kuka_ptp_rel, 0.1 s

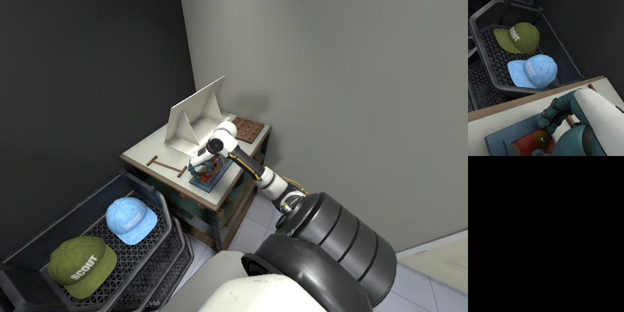R joints 12 36 119 62 -91 -27, 441 -278 66, 0 0 -100, 62 79 0, 27, tips 14 26 124, 24 68 125, 6 68 125, -10 40 61, -21 39 56. Torso joints 378. Base. Head -46 45. Camera 63 -72 603, 48 -50 -72, -72 -70 1

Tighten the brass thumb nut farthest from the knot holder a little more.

GRIP(22.3)
SET_thumb({thumb_x 0.4, thumb_y 3.9, thumb_z 0.0})
SET_index({index_x -0.1, index_y -4.1, index_z 0.0})
SET_middle({middle_x 0.0, middle_y -5.8, middle_z 0.0})
SET_ring({ring_x 0.1, ring_y -0.6, ring_z 3.5})
